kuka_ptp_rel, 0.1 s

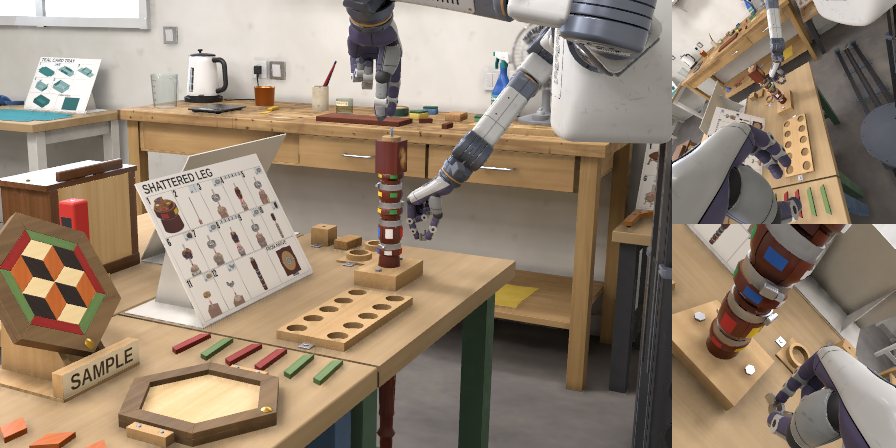R joints 12 83 -65 115 -1 -35 92, 375 -412 68, 0 0 -100, 99 -11 1, 4, tips 15 33 124, 16 59 125, 7 44 63, -10 41 56, -22 41 51. L joints 135 81 -124 109 -47 82 115, 400 330 435, 0 0 -100, 3 100 0, 31, tips 13 -24 124, 21 -74 125, 4 -67 125, -10 -42 57, -22 -41 51. Torso joints 818. Base. Camera 282 1686 587, 13 -96 -23, -99 -14 0

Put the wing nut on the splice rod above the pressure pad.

R: PTP_REL {A1 0.99, A2 2.63, A3 0.85, A4 2.04, A5 3.26, A6 1.85, A7 -3.10}
R: GRIP(0.0)
L: GRIP(31.3)
